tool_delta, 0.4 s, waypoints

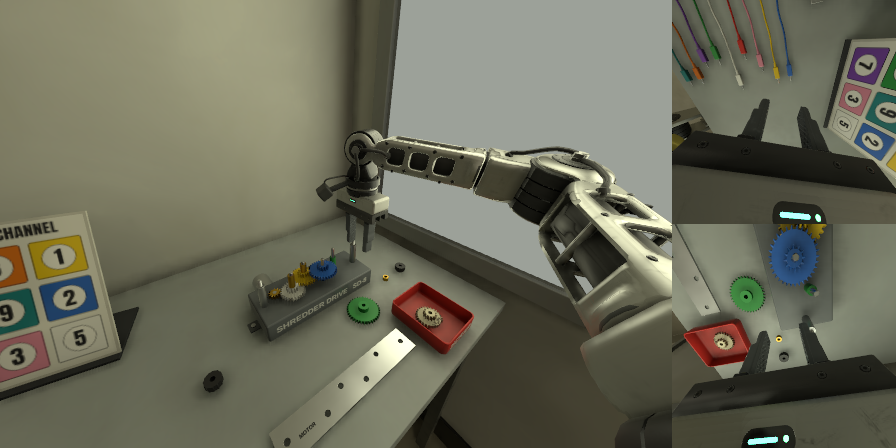R 53 277 439, 0 100 0, -62 0 78, 42. L -479 231 56, -1 100 -1, -24 0 97, 40. Base. Camera 413, 0 47 88, 100 0 0

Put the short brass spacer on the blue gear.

R423468586501499502500 L500500500 B500500500
